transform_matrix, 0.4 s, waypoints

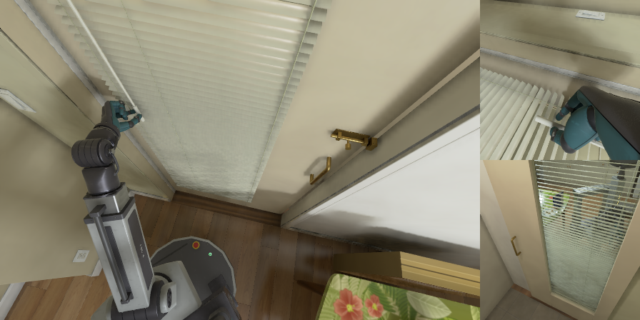R 549 -273 1187, 29 -82 -49, 94 34 0, 0, tips 15 33 121, 16 62 122, 7 33 71, -7 29 65, -17 31 57. Camera 9 -308 1787, 33 -26 -91, -54 -84 5
matrix: -0.168 0.942 0.290 0.549 0.459 0.335 -0.823 -0.273 -0.873 -0.005 -0.488 1.187; gripper: 0.000; thumb: 0.015 0.033 0.121; index: 0.016 0.062 0.122; middle: 0.007 0.033 0.071; ring: -0.007 0.029 0.065; little: -0.017 0.031 0.057

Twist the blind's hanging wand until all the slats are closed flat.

matrix: -0.303 0.791 0.532 0.545 0.389 0.612 -0.689 -0.276 -0.870 -0.002 -0.493 1.187; gripper: 0.007; thumb: 0.015 0.029 0.122; index: 0.015 0.066 0.123; middle: 0.007 0.034 0.084; ring: -0.008 0.030 0.074; little: -0.017 0.031 0.066
